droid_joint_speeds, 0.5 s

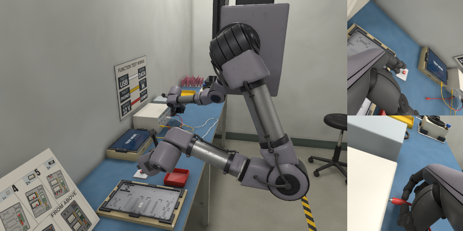R joints 15 29 59 -7 -68 104, 462 -638 839, 24 0 -97, -22 -97 -6, 0, tips 16 35 108, 22 55 110, 5 44 64, -12 42 57, -28 40 52. L joints -32 11 138 51 -63 63, 311 121 985, 4 -97 -23, -81 -17 57, 96, tips 15 12 123, 26 -105 124, 5 -106 125, -16 -106 122, -40 -102 103. Torso joints 546. Base. Camera 1 882 1440, 28 -89 -35, -96 -28 -3

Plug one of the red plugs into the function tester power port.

[0.06, -0.02, -0.07, -0.03, 0.02, -0.01, 0.99, 0.000, 0.000, 0.000, 0.000, 0.000, 0.000, 0.000, 0.000, 0.000, 0.000, 0.000, 0.000, 0.000, 0.000, 0.000, 0.00, 0.00, 0.00, 0.00, 0.00, 0.00, 0.00, 0.000, 0.000, 0.000, 0.000, 0.000, 0.000, 0.000, 0.000, 0.000, 0.000, 0.000, 0.000, 0.000, 0.000, 0.000, 0.000, 0.000, 0.000, 0.000]
